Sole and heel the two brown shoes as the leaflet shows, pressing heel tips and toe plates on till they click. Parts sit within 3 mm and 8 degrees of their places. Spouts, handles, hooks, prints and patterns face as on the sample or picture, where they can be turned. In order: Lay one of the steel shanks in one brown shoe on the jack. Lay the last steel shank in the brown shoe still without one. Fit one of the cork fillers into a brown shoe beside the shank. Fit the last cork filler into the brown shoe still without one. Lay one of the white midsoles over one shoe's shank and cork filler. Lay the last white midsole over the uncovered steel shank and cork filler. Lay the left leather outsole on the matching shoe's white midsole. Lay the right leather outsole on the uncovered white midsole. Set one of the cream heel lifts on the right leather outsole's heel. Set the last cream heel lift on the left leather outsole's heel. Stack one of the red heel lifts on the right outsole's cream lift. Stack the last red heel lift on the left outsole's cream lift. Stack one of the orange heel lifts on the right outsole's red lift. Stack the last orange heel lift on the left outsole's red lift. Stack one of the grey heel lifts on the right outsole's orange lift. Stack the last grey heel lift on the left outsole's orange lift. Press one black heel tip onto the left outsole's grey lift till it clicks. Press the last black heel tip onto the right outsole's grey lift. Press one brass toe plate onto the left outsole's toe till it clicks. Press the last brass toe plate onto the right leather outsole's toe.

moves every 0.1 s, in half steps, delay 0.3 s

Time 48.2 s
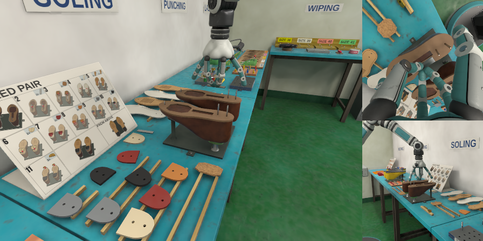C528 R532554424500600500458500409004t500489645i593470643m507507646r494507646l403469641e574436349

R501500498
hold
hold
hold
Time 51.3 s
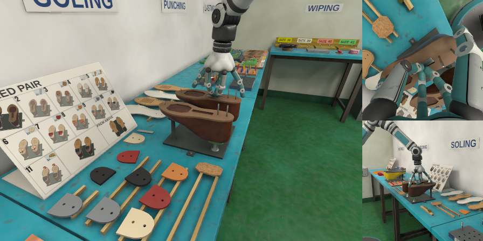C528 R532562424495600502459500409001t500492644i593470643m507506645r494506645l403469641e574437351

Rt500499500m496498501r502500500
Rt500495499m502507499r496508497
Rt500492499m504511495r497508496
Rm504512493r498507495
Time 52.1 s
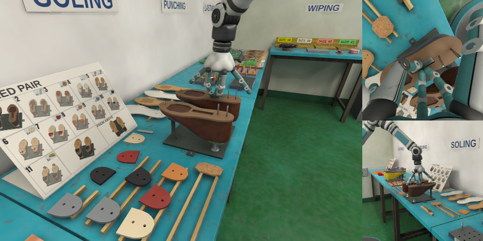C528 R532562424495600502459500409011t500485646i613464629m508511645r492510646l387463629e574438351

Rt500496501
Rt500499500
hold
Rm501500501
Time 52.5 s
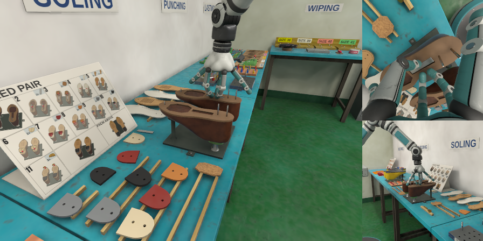C528 R532562424495600502459500409020t500482647i613464629m510515646r489514647l387463629e574437351

hold
R501498498
R498492499
R494482498t500499500m502502501r499501500
R475466497t500495500m503504500r497504500
R451456497t500492500m505507500r495507500
R423460497500498497500t500490500m506509500r494509500
R402472497t500489500m507510500r493510500
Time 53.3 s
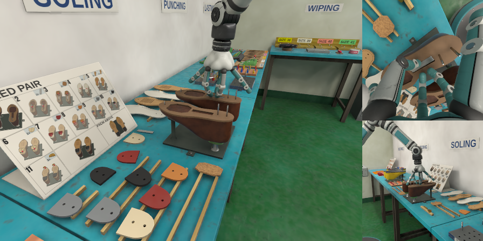C528 R532560424495600502459500409022t500481647i613464629m511515647r489515647l387463629e574437350

R389488497t500489500m507510500r493510500
R385500497498500499500t500489500m507510500r493510500
R385508497498498499500t500489500m507510500r493510500
R383510496498498499500t500492500
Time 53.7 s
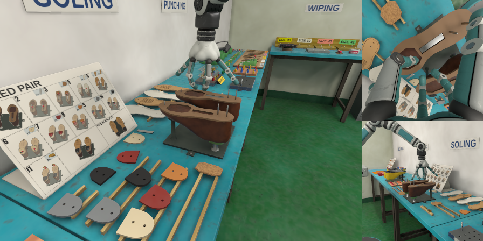C528 R516553423497600502459501409043t500470647i613464629m517524647r483524647l387463629e568439349

R386510498t500495500
R394512498501498498500
R414528498
R433548497500500500500
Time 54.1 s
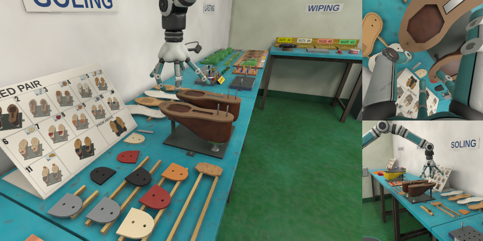C528 R491554423499600501460500408070t500457647i613464629m525535647r475535647l387463629e554451352

R460576498
R477598498
R488600499
R493588500
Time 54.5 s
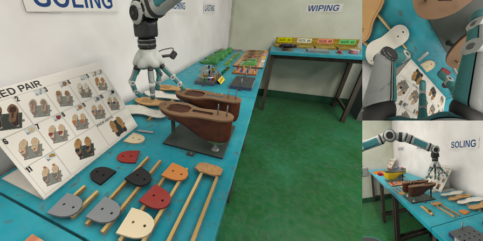C528 R473559423500600501461501408074t500455647i613464629m526537647r474536647l387463629e543469355

R496560499
R498534499
R500512500
hold
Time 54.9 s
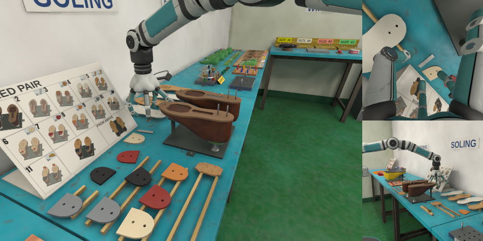C528 R468581423500600500461500408074t500455647i613464629m526537647r474536647l387463629e538483357

hold
hold
hold
R502506497
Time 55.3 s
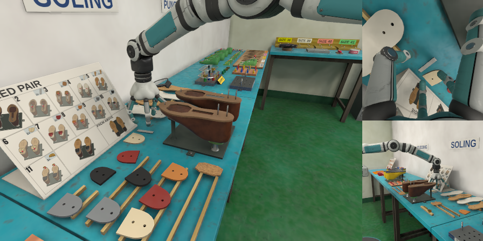C528 R467586423500600501461500408074t500455647i613464629m526537647r474536647l387463629e538487358

R501516496
R500528493498498499500
R499532492
R499532494500500500500
R500526497
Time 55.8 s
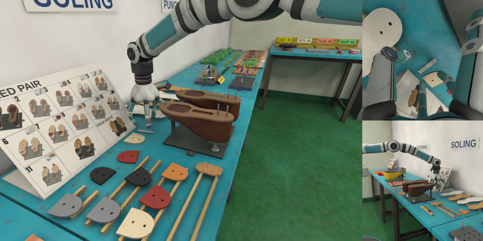C528 R467589422500600500461500408074t500455647i613464629m526537647r474536647l387463629e537488358

R501516498
R501508498
hold
hold
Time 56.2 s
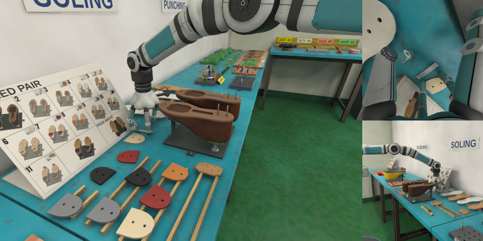C528 R466595422500600500461500408074t500455647i613464629m526537647r474536647l387463629e536493358

Rt500502500m499498500r501498500
Rt500505500m497495500r503495500
Rt500509500m495492500r505493500
Rt500510500m493491500r507491500
Rt500511500m493491500r507491500
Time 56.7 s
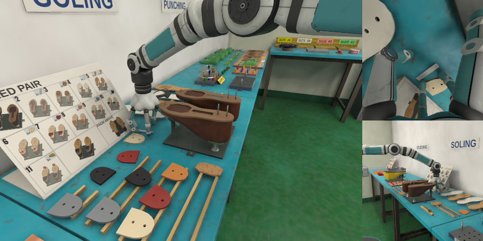C528 R466596422500600500461500408073t500456647i613464629m526536647r474536647l387463629e536494358

Rt500511500m493490500r507490500
Rt500511500m493490500r507490500
Rt500511500m493490500r507491500
Rt500506498i499500501m496495498r504495498l501500501
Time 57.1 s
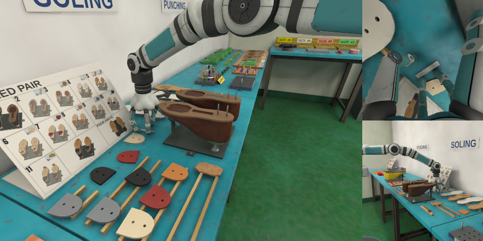C528 R466596422500600500461500408048t500468647i613464629m519526647r481526647l387463629e536494358

Rt500513494i495501505m492490494r507490494l503501503
Rt500519489i494502505m489485490r511485490l506502506
Rt500517491i494502505r510486492l507502506
Rt500492505i504499497m504505504r497505504l498499497
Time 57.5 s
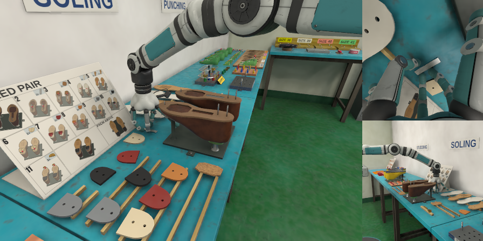C528 R466596422500600500461500408025t500480646i613464629m512516646r488517646l387463629e536494358

Rt500491506i504499496m502506504r497506504l496499497
Rt500488507i505498495m504508505r496509505l494498495
hold
Rm502503502r498503502
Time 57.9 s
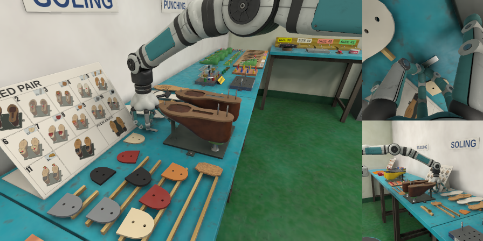C528 R466596422500600500461500408007t500489642i609465632m508509643r492509643l392465633e536494358

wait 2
Rt500503500m498498500r501498500
Rt500505500m497496500r502496500
Rr503496500
Rt500505500m497496500r503496500
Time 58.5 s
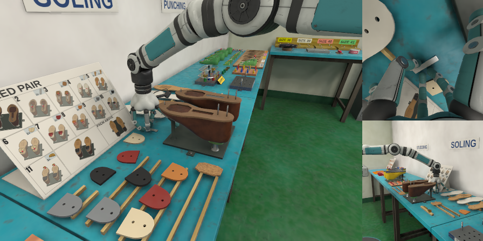C528 R466596422500600500461500408021t500481646i612463629m511515646r489515646l388464630e536494358

Rt500505500m497496500r503496500
Rt500501500m497496500r503496500
Rt500502499m499498499r501498499
Rt500505496i498501502m497496496r503496496l502501501
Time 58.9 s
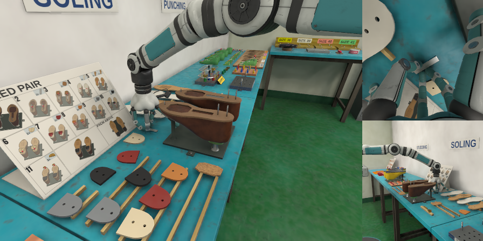C528 R466596422500600500461500408012t500486647i612463629m508511647r491512647l388464630e536494358

Rt500507496i496502504l505502504
Rt500507497i494502505m497496498l506502505
Ri494502505m497497499r503497499l504501503
Rt500503499i494502505l502500501
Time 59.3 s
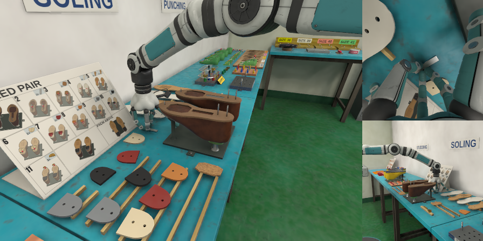C528 R466596422500600500461500408007t500488646i612464630m507509646r493509646l390464632e536494358

Ri494502505
Ri494502504l499500499
R503498500i494502504m497497497
Ri493502504
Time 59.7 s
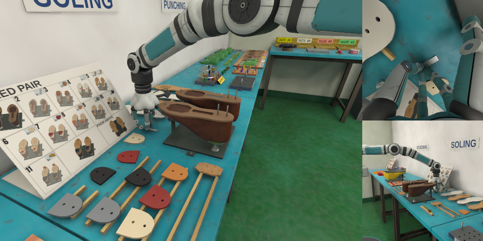C528 R466596422500600500461500408005t500491645i605466636m506509647r493509646l400467640e536494358

R503496500
R502494497i495502503
R501490498
R501488498
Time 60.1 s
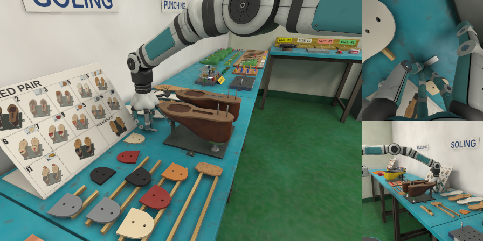C528 R466596422500600500461500408005t500490645i597468640m506509646r493509646l402468642e536494358

R501486498
R503486500
R503488500
hold
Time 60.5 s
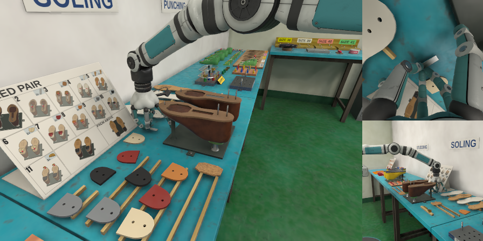C528 R466594421500600500461500408005t500490646i594470643m506509646r493508646l403469642e536493358

hold
hold
R501492498
R503486500
R506474499
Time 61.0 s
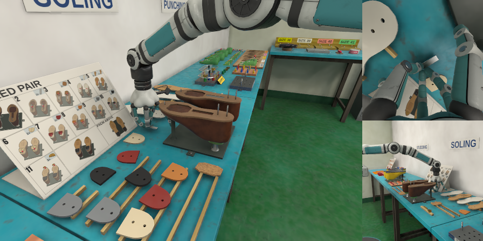C528 R467593422500600500461500408005t500490646i594470643m506509646r493508646l403469642e537491358

R509458501
R509436501
R511418498
R513400495
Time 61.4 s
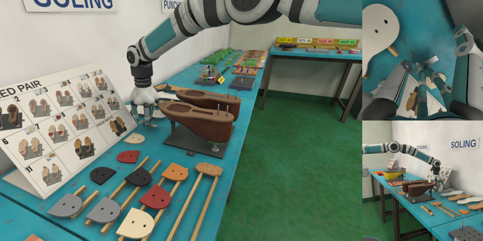C528 R467590422500600500461500408005t500490646i594470643m506509646r493508646l403469642e537489358

R517390493
R525394486
R532406479
R548428467
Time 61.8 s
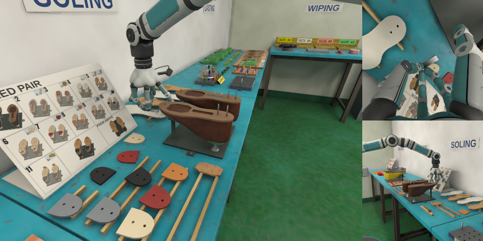C528 R469571421500600500461500408005t500490646i594470643m506509646r493508646l403469642e540477356

R563452459
R576480451
R586500444498500499500
R593514438
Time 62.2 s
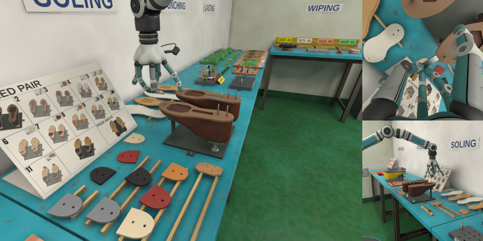C528 R477553416500600500461500408005t500490646i594470643m506509646r493508646l403469642e546458351

R597518436
R594520439
R585518445
R566514456498500499500
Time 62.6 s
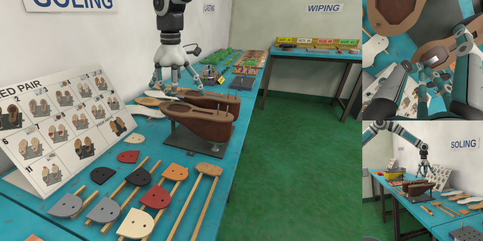C528 R496554404500600500461500408005t500490646i594470643m506509646r493508646l403469642e557441343

R549512469
R531508480
R517504490
R508502496
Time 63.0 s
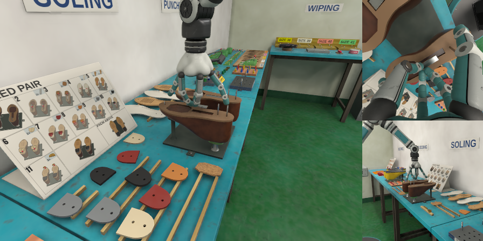C528 R512558393500600500461500408005t500490646i594470643m506509646r493508646l403469642e566432336

hold
hold
hold
hold
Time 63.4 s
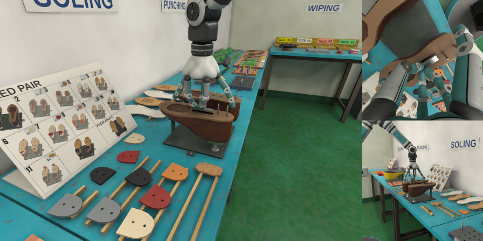C528 R515559391500600500461500408005t500490646i594470643m506509646r493508646l403469642e568430335

R501500498500500503500
R501504498501502506500
R503506500503502507500
R502508501503500507500
R502508501
R503508500
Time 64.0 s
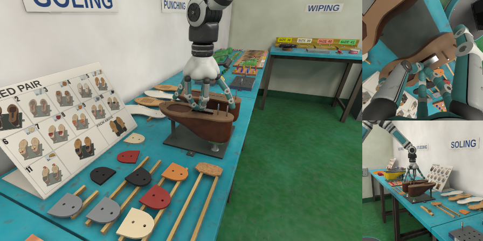C528 R515560391498600500461499408005t500490646i594470643m506509646r493508646l403469642e568430335

R504504498
R505500496
R507498497
hold
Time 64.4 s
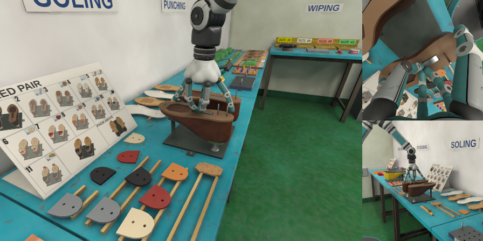C528 R515562392496600501461499408005t500490646i594470643m506509646r493508646l403469642e568430336

hold
hold
Rt500502498i501499499m498497498r502498498l494498496
Rt500499500i509497495m500500499r500501499l493498495
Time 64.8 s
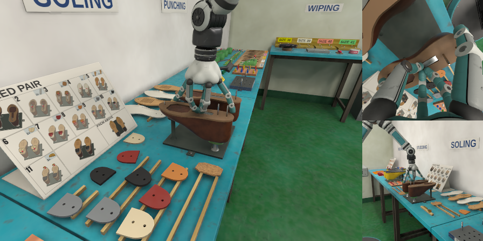C528 R515562391496600501461499408005t500490646i594470643m506508646r493508646l403469642e568430335

Rt500495501i516495490m503504501r498504500l488496491
Rt500494501i513496491m503505501r498505501l492497493
Ri511496491r498504501
Rt500497501l496499496
Rt500496501m503504501r498503500
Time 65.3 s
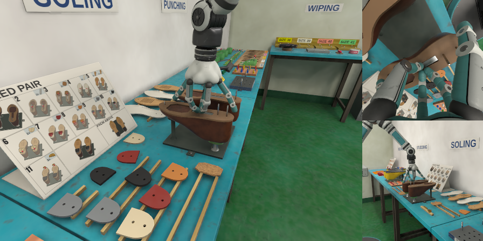C528 R515562391496600501461499408007t500489646i602467638m507509646r492509646l397467638e568430335

Rt500495501m503504501l495498496
Rt500495500m503504500
Rt500496500m503504500
Rl496499497
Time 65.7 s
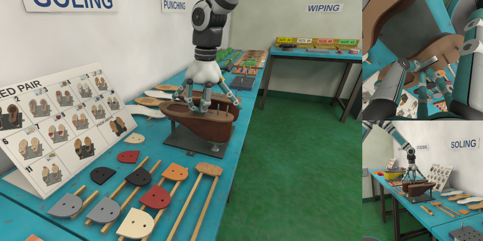C528 R515562391496600501461499408016t500484646i613463629m509513646r490513647l395466636e568430335

Rm500500501l496499496
Rt500502499m499498499r501498499
Rt500507497i497501502m496495497r504495497l501500500
Rt500512494i494502505m494492495r506492495l506502505
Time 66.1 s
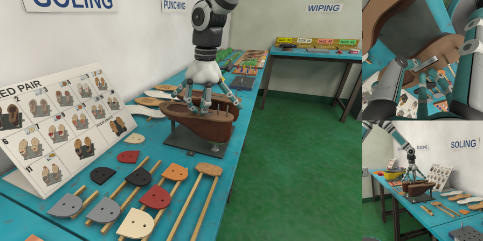C528 R515562391496600501461499408024t500480646i613463629m512517646r489515647l391464633e568430335

Rt500510495i494502505m495493496r506493495
Rt500495504i503499497m502503503r497504503l496499497
R503492502t500491505r495507504l494498495
R504484508t500490505m504507504r494509504
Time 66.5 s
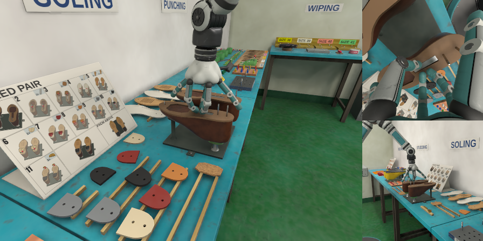C528 R515562391496600501461499408013t500486643i610464632m509513644r492511644l391464632e568430335

R509474529500502500500t500492501m505507501r494508501
R513468554t500491500m506508500r494508500
R519468580500504500500t500489500m507509500r493509500
R523472599498504499500t500488500m507510500r493510500
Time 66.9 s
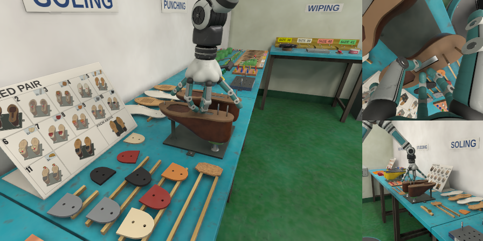C528 R516561392496600501461499408021t500481646i612464630m511515646r489515646l388463630e569430335

R525478611500504497500t500488500m507510500r493510500
R525482613501504498500t500490500m507509500r494509500
R527488615501504498500
R525496613501504498500
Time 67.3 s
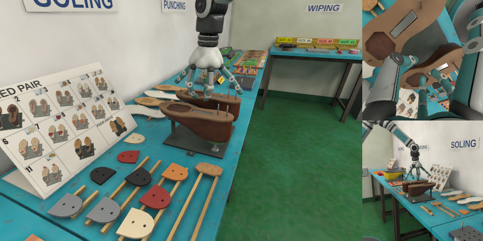C528 R519554408496600500458499409045t500469647i613463629m518524646r482524646l387463629e571432341

R524508608501504498500
R523520599501504498500
R521538588501504498500
R518554579
